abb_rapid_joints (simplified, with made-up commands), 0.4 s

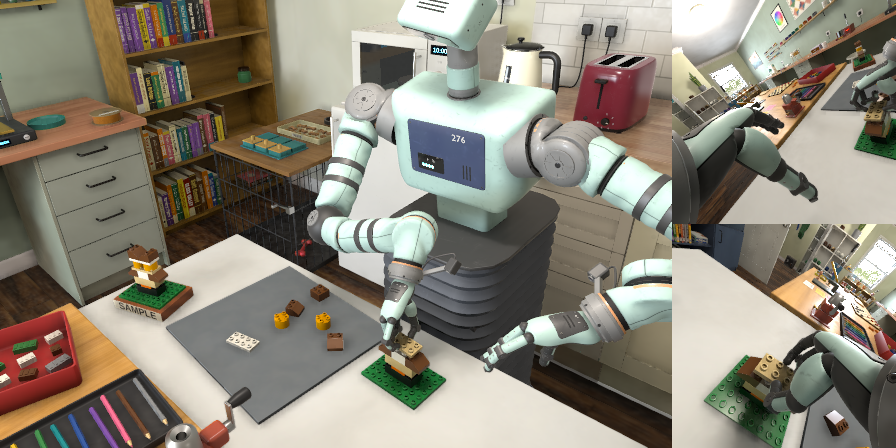R joints 57 3 -57 99 47 -117 124, 436 138 83, 1 25 -97, 100 -4 0, 17, tips 14 19 91, 15 58 92, 5 38 54. L joints 5 74 13 109 125 -63 -2, 465 357 200, 10 -39 -91, -82 48 -30, 81, tips 13 10 103, 18 -89 104, 3 -90 105. Torso joints 194. Base. Camera 1036 581 739, -62 -62 -48, -69 72 -5
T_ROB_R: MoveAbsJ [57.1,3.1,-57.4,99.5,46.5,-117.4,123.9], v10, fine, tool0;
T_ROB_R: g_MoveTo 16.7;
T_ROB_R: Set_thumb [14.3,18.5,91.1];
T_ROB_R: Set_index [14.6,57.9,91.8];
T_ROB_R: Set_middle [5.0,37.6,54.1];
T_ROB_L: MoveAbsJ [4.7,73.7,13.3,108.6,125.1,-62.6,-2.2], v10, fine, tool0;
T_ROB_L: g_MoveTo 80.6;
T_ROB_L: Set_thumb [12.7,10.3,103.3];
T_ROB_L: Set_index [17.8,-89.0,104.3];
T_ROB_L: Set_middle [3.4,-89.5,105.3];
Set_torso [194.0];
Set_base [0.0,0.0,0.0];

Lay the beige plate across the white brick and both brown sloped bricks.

T_ROB_R: MoveAbsJ [57.0,3.1,-57.7,99.1,45.9,-116.5,123.9], v10, fine, tool0;
T_ROB_R: g_MoveTo 12.5;
T_ROB_R: Set_thumb [13.3,20.5,90.1];
T_ROB_R: Set_index [14.6,53.9,90.8];
T_ROB_R: Set_middle [5.0,36.6,56.1];
T_ROB_L: MoveAbsJ [4.7,73.7,13.3,108.6,125.2,-62.6,-2.3], v10, fine, tool0;
T_ROB_L: Set_thumb [12.7,10.2,103.3];
T_ROB_L: Set_middle [3.4,-89.4,105.3];
Set_base [0.1,0.2,0.0];
